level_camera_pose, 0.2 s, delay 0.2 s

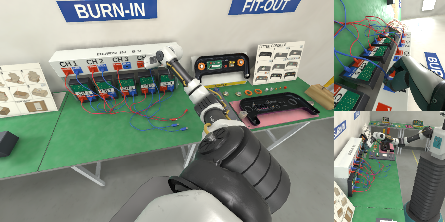R -92 448 716, -15 70 70, -98 0 -20, 3, tips 16 34 124, 16 59 126, 7 44 63, -10 43 56, -22 42 51. Base. Head -49 49. Camera 688, 1 76 65, 100 -2 0
R477612429485570570402500480003t500500500i500500500m500500500r500500500l500500500 B500500500 E500500

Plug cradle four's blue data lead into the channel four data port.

R477612428485570570402500480000t501508498i501492497r500500501
